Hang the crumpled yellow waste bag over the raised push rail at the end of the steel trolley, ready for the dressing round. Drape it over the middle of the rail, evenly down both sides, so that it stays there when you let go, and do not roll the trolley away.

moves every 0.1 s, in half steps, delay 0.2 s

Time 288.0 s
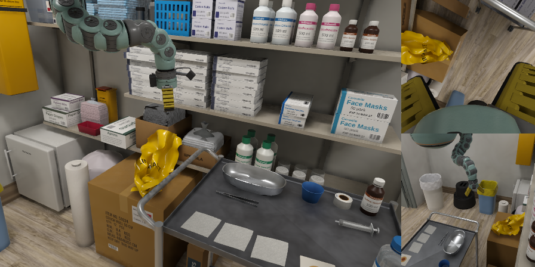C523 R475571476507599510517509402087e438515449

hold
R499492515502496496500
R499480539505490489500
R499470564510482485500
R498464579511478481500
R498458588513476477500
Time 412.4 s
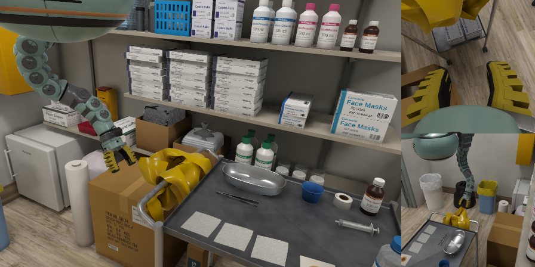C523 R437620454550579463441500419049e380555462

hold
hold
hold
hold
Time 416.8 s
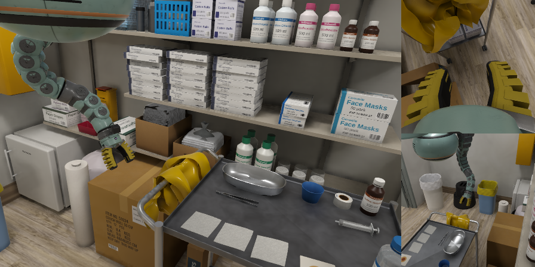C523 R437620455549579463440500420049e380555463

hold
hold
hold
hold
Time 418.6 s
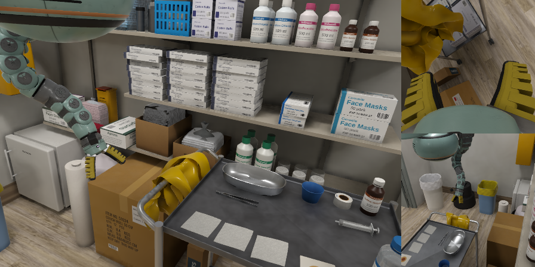C523 R430617434553581475428527436083e374545438

R493492426528520487500
R499494427528520487500
R507494424530520488500
R515496425530520488500
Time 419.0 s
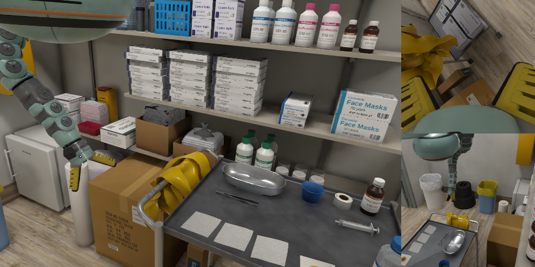C523 R427615419557581485423546455087e374540431

R527498429528520487500
R530500441526518488500
R528500449522514491500e544510468
R525502457519514493500
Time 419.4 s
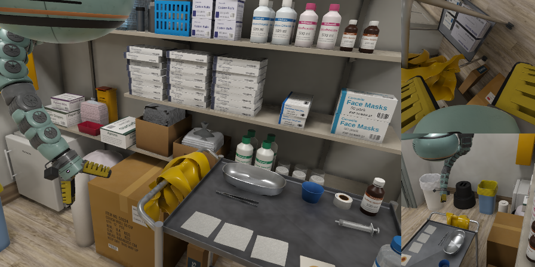C523 R431615403563578493423560477087e381542424

R522502457516512494500
R518502471516510494500
R514506480515508496500e545520499
R509506482512508497500e537518496
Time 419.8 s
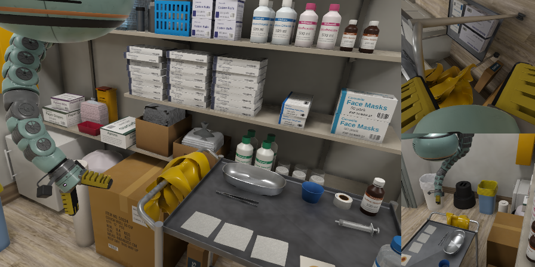C523 R437614394567574498426566493087e391545420

R508500484
hold
R503500499
hold
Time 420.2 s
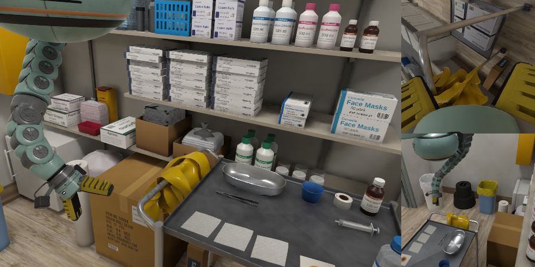C523 R438614390568573500427568501087e396548420

hold
hold
hold
hold
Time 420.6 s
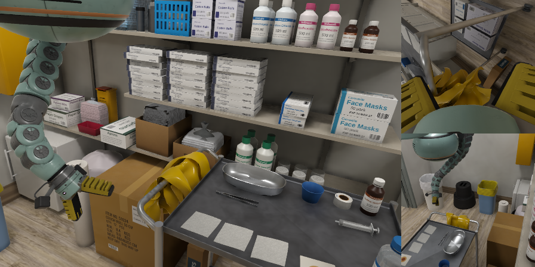C523 R439614390568573500427568501087e397548420

hold
hold
hold
hold
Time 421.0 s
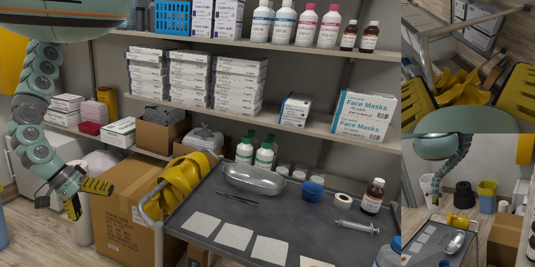C523 R439614390568573499427568501087e397548420

hold
hold
hold
hold
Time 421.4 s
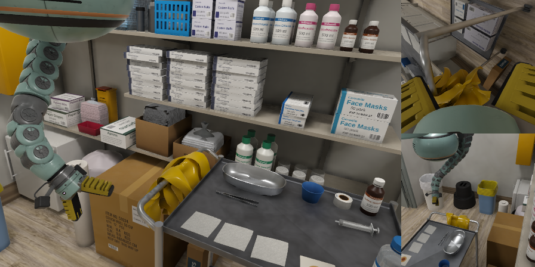C523 R439614390568573499427568501087e397548420

hold
hold
hold
hold
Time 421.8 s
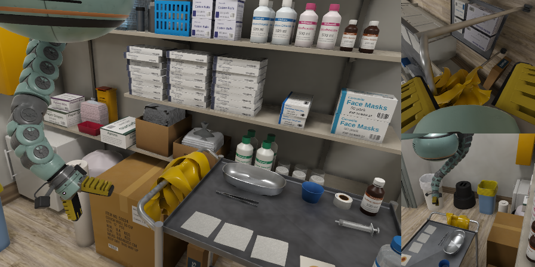C523 R439614390568573499427568501087e397548420

hold
hold
hold
hold
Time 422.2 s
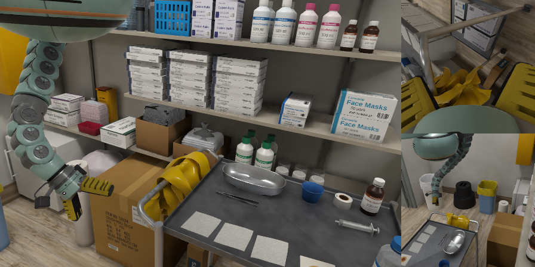C523 R439614390568573499427568501087e397548420

hold
hold
hold
hold
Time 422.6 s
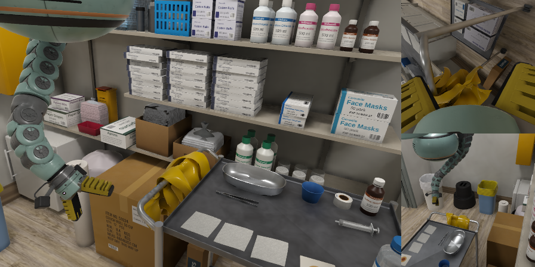C523 R439614390568573500427568501087e397548420

hold
hold
hold
hold
hold
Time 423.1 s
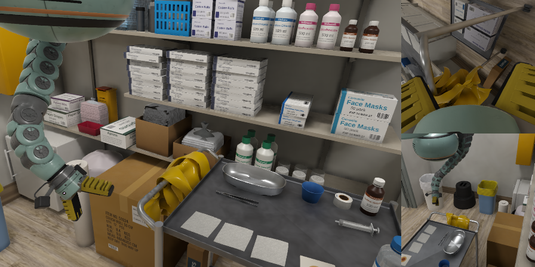C523 R439614390568573500427568501087e397548420

hold
hold
hold
hold
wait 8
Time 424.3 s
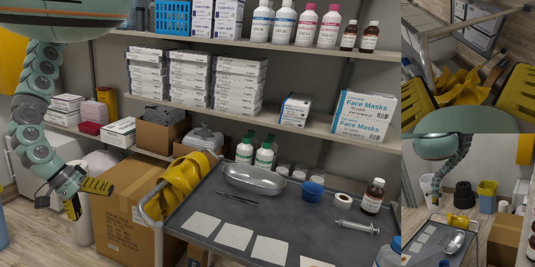C523 R439614390568573499427568501087e397548420

hold
hold
hold
hold
hold
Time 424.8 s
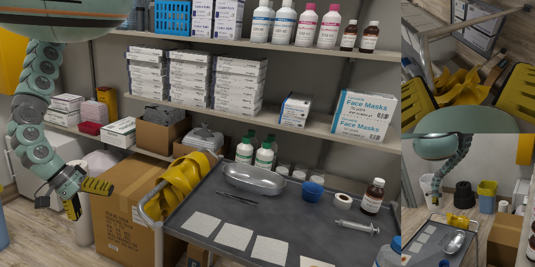C523 R439614390568573499427568501087e397548420

hold
hold
R498502514498498499500
R500496520491496500500e478492514
R499488515487494500500e469486510
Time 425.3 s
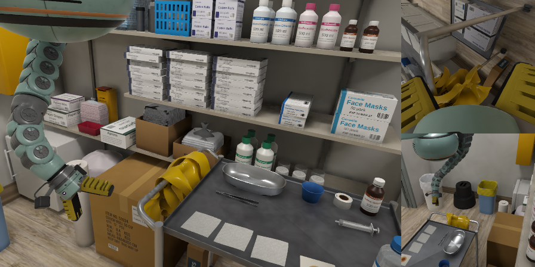C523 R439615391568573499427568500087e396548420

R498486508484494501500e464482505
R496488522486492502500
R495488533484492501500
R494488535482490500500
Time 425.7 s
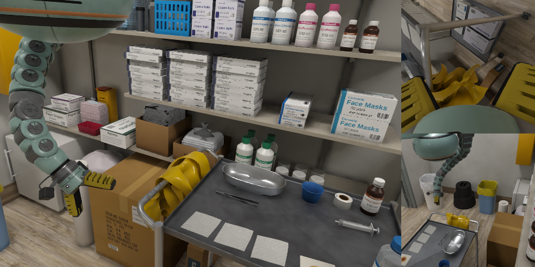C523 R438613395567574495426567490087e389544422

R495488539481490502500
R493484548477488502500
R493480557471484502500
R496480560468482502500
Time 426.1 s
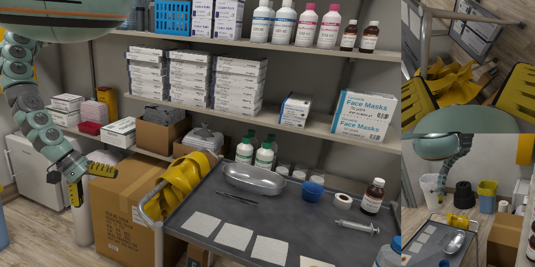C523 R437610404566574489426563475087e381540425

R508478559468482502500
R515480558468482502500
R521480554465482503500
R531478552465482503500
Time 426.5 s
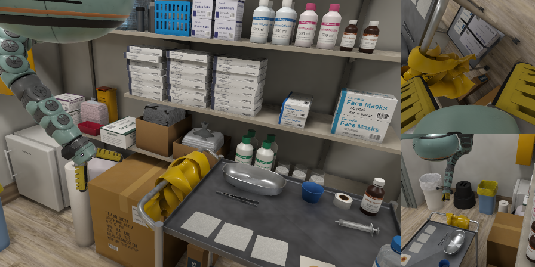C523 R438606417567572481430552452087e376539434

R542476551468482502500
R555474548468482502500
R565474546468482502500
R571474542467482504500
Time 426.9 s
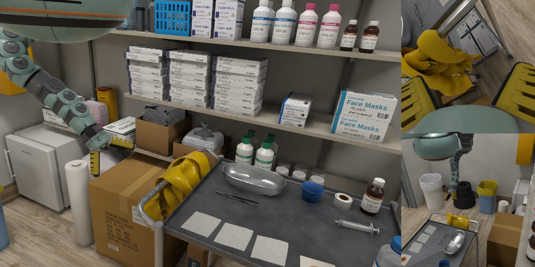C523 R446601428568568473437536432087e379540438

R575474542467482504500
R579476539467482504500
R575476538467484504500
R566478533470486503500
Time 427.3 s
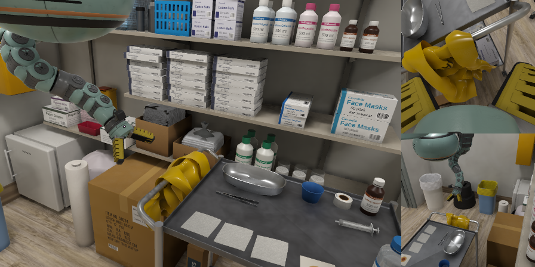C523 R462596436571562466446516417087e393543437

R555482528475488501500
R532490517
R510496507496498500500
hold
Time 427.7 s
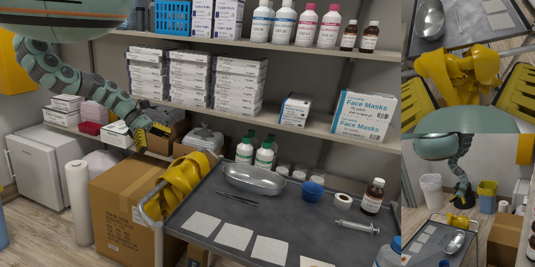C523 R473592441573557462454500411087e406545439

hold
R511506505503498508481
R522512510508498515500
R533514515510496520500
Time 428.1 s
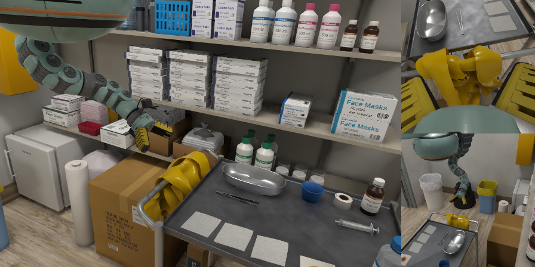C523 R473593442572559463454499411087e407545439

R532518517510494525500
R532520517512494526500
R532520517513496524500
R526520510509498518500
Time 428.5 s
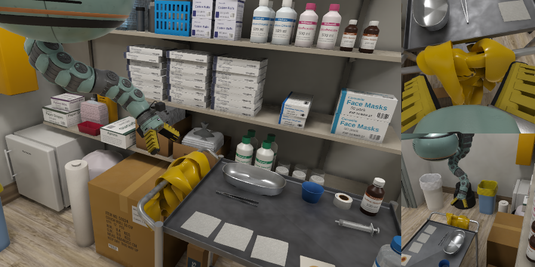C523 R481596445563572470457499410077e417542439

R522520506506498512500
R515520501505498509500
R512520497
R512516497503500504500
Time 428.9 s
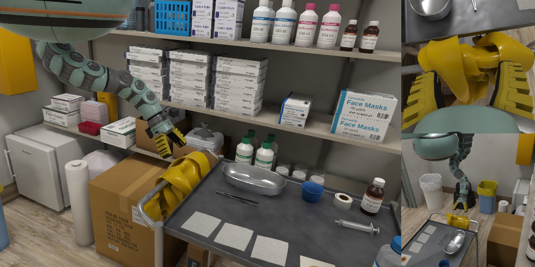C523 R485601446555579475459500409069e424542441

R510516498
R509514495501500503500
R507516499503500504500
R507512499503500504500
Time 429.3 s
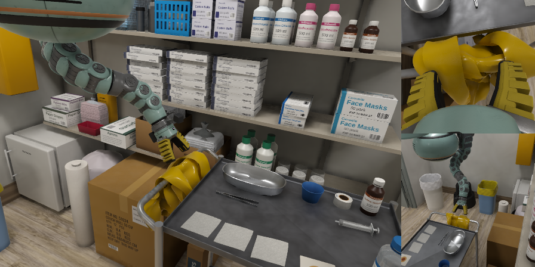C523 R488604445554581475459500409069e427544442

R506510496
R504506497499500502500
hold
hold
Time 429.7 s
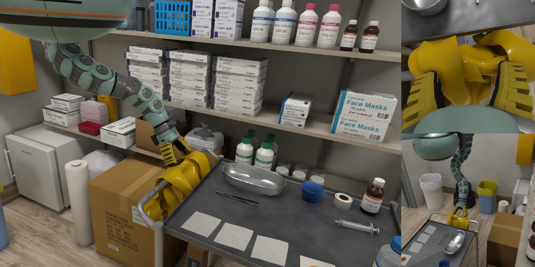C523 R489606444552582476458500409069e429545443

hold
hold
hold
hold
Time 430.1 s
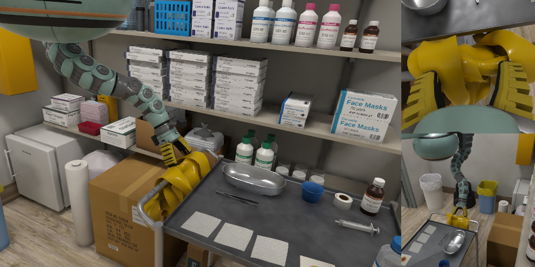C523 R489606444552582476459500409069e429545443

hold
hold
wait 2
R500500500500500500460
R500500500500500500460
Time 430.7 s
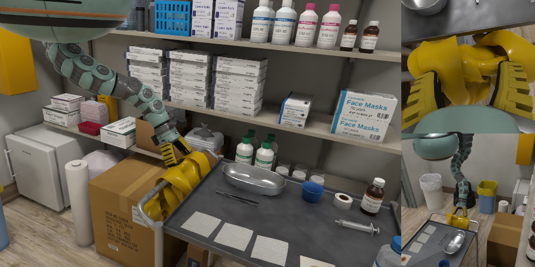C523 R489606444552582476458500409069e429545443

R500500500500500500460
hold
hold
R500500500500500500460
R500500500500500500460
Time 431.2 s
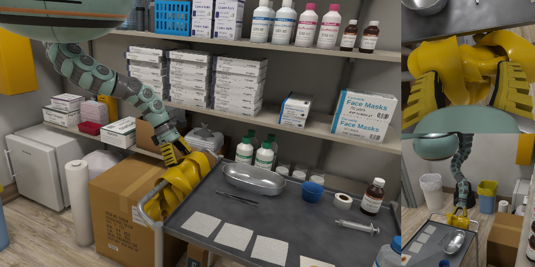C523 R489606444552582476458500409062e429545443

R500500500500500500460
R500500500500500500460
R500500500500500500490
R500500500500500500490
